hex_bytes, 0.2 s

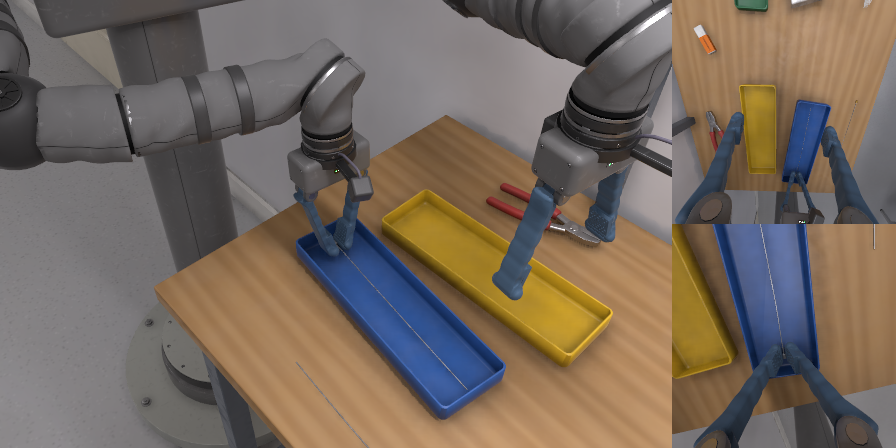R -11 665 629, 4 100 -7, -83 -1 -56, 5. L 218 497 449, 0 100 1, -83 0 -56, 120. Camera 691, -1 71 71, 100 2 0

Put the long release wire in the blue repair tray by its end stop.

80480180C8067F17F4F32800800800800800800074
